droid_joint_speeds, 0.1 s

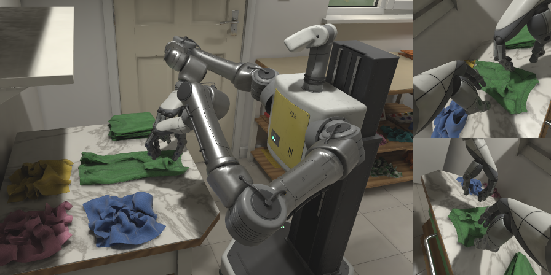R joints 80 70 -54 128 -102 66 -135, 487 -102 880, 9 7 -99, 80 59 11, 38, tips 14 24 134, 25 77 135, 6 78 135, -11 78 131. L joints 75 46 -41 118 -115 88 -132, 533 18 889, 10 -6 -99, -85 52 -11, 37, tips 14 -24 134, 25 -78 135, 6 -78 135, -12 -79 132. Torso joints 476. Base. Camera 729 913 1457, -29 -82 -49, -95 31 5

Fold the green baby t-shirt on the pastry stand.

[-0.08, 0.02, -0.01, 0.13, -0.15, -0.03, 0.15, 0.64, 0.000, 0.000, 0.000, 0.000, 0.000, 0.000, 0.000, 0.000, 0.000, 0.000, 0.000, 0.000, -0.17, 0.06, 0.01, 0.39, -0.04, -0.09, 0.12, 0.64, 0.000, 0.000, 0.000, 0.000, 0.000, 0.000, 0.000, 0.000, 0.000, 0.000, 0.000, 0.000, 0.000, 0.000, 0.000, 0.00]
